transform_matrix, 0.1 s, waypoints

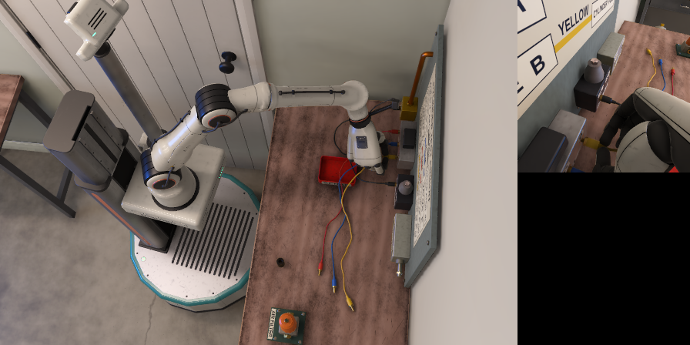R 730 255 74, 37 28 -89, 13 -96 -24, 0, tips 24 53 154, 27 77 156, 9 61 100, -14 57 89, -30 56 81. Base. Camera 727 -517 1739, -21 34 -92, 95 29 -11
matrix: 0.920 0.132 0.368 0.730 0.027 -0.961 0.276 0.255 0.390 -0.244 -0.888 0.074; gripper: 0.000; thumb: 0.024 0.053 0.154; index: 0.027 0.077 0.156; middle: 0.009 0.061 0.100; ring: -0.014 0.057 0.089; little: -0.030 0.056 0.081
base: 0.000 0.000 0.000

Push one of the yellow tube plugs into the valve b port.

matrix: 0.923 0.138 0.360 0.735 0.035 -0.960 0.278 0.258 0.384 -0.244 -0.891 0.074; thumb: 0.027 0.073 0.144; index: 0.030 0.058 0.145; middle: 0.009 0.062 0.094; ring: -0.014 0.058 0.084; little: -0.029 0.057 0.076
base: 0.000 0.001 0.000
